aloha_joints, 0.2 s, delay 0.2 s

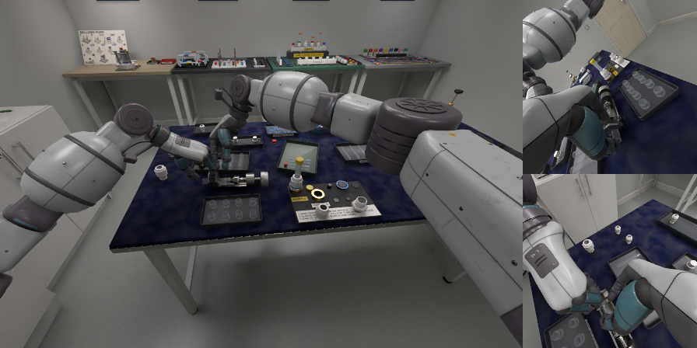R joints 121 11 -91 58 113 -77 14, 807 124 83, -67 3 -74, 59 63 -50, 18, tips 21 30 153, 23 81 154, 9 54 93. L joints 83 43 -38 95 90 -77 -56, 779 181 60, 19 -11 -98, -3 99 -11, 17, tips 21 -32 153, 23 -84 155, 9 -55 93. Torso joints 305. Base. Head -1 40. Camera 254 -3 504, 76 -2 -65, -2 -100 0
[1.449, 0.747, -0.658, 1.655, 1.575, -1.341, -0.985, 0.14, 0.021, -0.032, 0.153, 0.023, -0.084, 0.155, 0.009, -0.055, 0.093, 2.120, 0.195, -1.588, 1.009, 1.969, -1.345, 0.236, 0.15, 0.021, 0.030, 0.153, 0.023, 0.081, 0.154, 0.009, 0.054, 0.093, 0.305, 0.000, 0.000, 0.000, -0.023, 0.703]

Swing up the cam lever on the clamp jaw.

[1.452, 0.743, -0.676, 1.649, 1.554, -1.349, -0.981, 0.15, 0.021, -0.031, 0.153, 0.023, -0.085, 0.155, 0.009, -0.055, 0.093, 2.150, 0.218, -1.559, 0.965, 1.960, -1.393, 0.206, 0.30, 0.021, 0.018, 0.153, 0.021, 0.096, 0.154, 0.009, 0.054, 0.093, 0.305, 0.000, 0.000, 0.000, -0.026, 0.704]
